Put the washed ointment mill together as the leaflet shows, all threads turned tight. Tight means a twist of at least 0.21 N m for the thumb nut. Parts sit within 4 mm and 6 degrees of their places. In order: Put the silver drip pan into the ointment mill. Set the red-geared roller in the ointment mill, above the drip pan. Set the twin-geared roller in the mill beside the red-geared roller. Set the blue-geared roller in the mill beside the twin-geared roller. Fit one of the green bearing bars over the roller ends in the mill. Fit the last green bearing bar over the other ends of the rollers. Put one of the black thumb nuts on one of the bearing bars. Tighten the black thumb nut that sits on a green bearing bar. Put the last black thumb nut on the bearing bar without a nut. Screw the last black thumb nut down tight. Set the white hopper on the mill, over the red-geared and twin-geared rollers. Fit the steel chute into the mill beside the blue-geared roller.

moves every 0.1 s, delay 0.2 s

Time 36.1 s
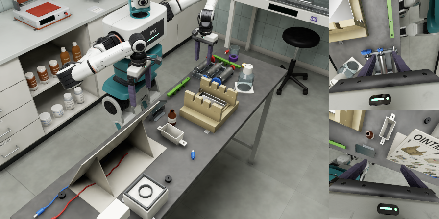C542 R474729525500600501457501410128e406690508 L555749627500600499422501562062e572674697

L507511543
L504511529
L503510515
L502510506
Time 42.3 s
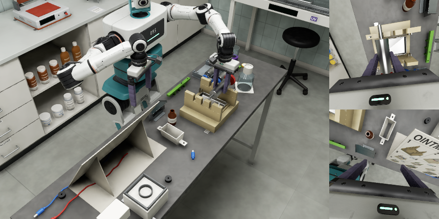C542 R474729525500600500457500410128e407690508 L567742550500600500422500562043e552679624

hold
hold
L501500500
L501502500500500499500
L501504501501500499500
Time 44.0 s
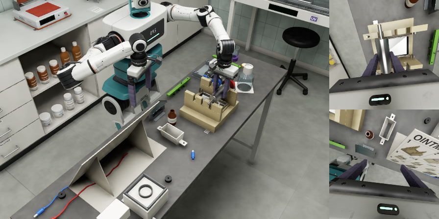C542 R474729525500600500457500410128e407690508 L568749551501600501422500562043e554682624

L500504501
L500504501
L500504500
L500504500
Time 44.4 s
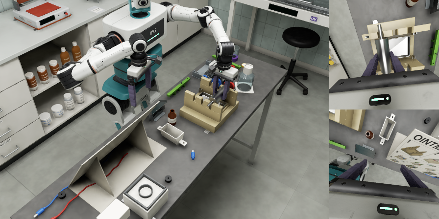C542 R474729525500600500457500410128e407690508 L568752551501600501422500562043e554683624

L500504500
L500504500
L499504500
L499504500
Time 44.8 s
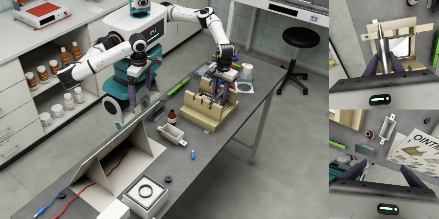C542 R474729525500600500457500410128e406690508 L568755551501600501422500562043e555684624

L500503500
L500503501
L500503500
L500504500
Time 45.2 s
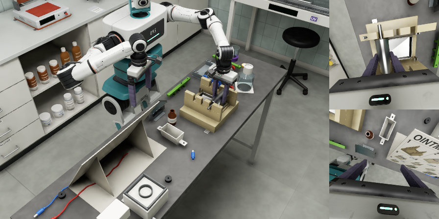C542 R474729525500600500457500410128e407690508 L568757551501600501422500562043e555685624

L500503500
L500501500
hold
hold
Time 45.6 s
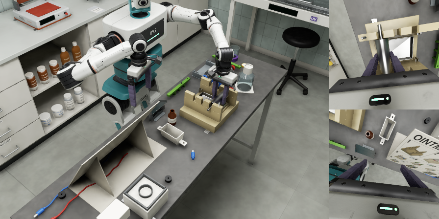C542 R474729525500600500457500410128e406690508 L568759551501600501422500562043e555686624

L500500500500500500511
hold
hold
hold
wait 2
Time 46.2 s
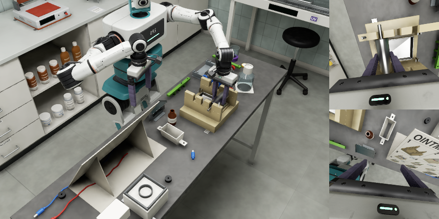C542 R474729525500600500457500410128e406690508 L568759551500600501422500562051e555686624

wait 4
L499501500
hold
hold
hold
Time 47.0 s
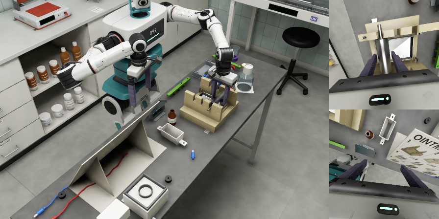C542 R474729525500600500457500410128e406690508 L568759551501600501422500562054e555686624

L500493501
L500483501
L501470502
L502462507500500500508
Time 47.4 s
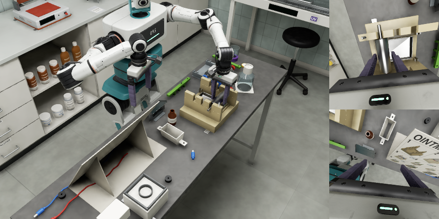C542 R474729525500600500457500410128e406690508 L568757551501600501422500562054e555686624

L505465522
L509473538
L514486551
L515498557e527486558
